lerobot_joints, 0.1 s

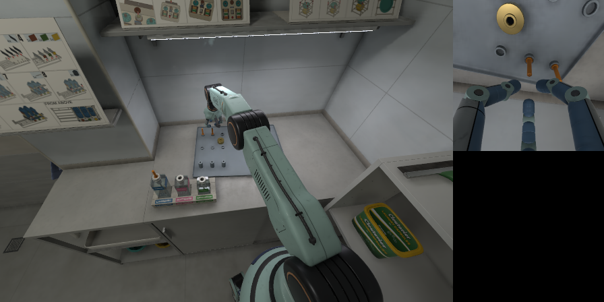R joints 2 69 34 0 53 -60, 781 -21 921, 33 -1 -95, 50 85 17, 26, tips 0 -21 146, 18 11 147, -18 11 147. Torso joints 312. Base. Camera 42 181 1561, 61 -24 -76, -37 -93 0
{"j1.pos": 1.5, "j2.pos": 68.7, "j3.pos": 34.3, "j4.pos": 0.3, "j5.pos": 53.0, "j6.pos": -60.0, "grip.pos": 18, "thumb_x.pos": 0.0, "thumb_y.pos": -21.1, "thumb_z.pos": 146.4, "index_x.pos": 18.0, "index_y.pos": 10.5, "index_z.pos": 146.9, "middle_x.pos": -18.0, "middle_y.pos": 10.8, "middle_z.pos": 146.6, "t1.pos": 312.1, "forward.pos": 0.0, "left.pos": 0.0, "turn_left.pos": 0.0}

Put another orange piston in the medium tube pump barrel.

{"j1.pos": 1.4, "j2.pos": 69.2, "j3.pos": 34.6, "j4.pos": 0.1, "j5.pos": 51.7, "j6.pos": -59.9, "grip.pos": 18, "thumb_x.pos": 0.0, "thumb_y.pos": -21.1, "thumb_z.pos": 146.4, "index_x.pos": 18.1, "index_y.pos": 10.6, "index_z.pos": 146.8, "middle_x.pos": -18.1, "middle_y.pos": 10.9, "middle_z.pos": 146.6, "t1.pos": 312.2, "forward.pos": -0.1, "left.pos": 0.2, "turn_left.pos": 0.0}
